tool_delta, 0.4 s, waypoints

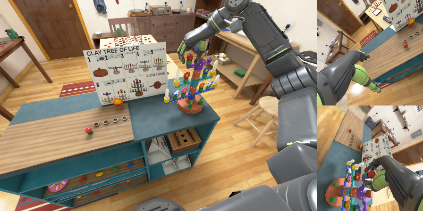R 133 241 513, -1 99 16, -100 -3 9, 37, tips 15 21 124, 24 73 125, 6 73 126, -10 40 61, -21 39 55. L -486 266 138, -1 100 1, 30 1 -95, 96, tips 15 12 123, 21 -106 124, 4 -106 125, -13 -107 122, -28 -104 102. Base. Camera 531, 0 71 71, 100 0 0

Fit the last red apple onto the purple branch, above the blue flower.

R499500494500500500501t500498500i500501500m500501500r500500505l501500504 L500500500499500500500 B500500500
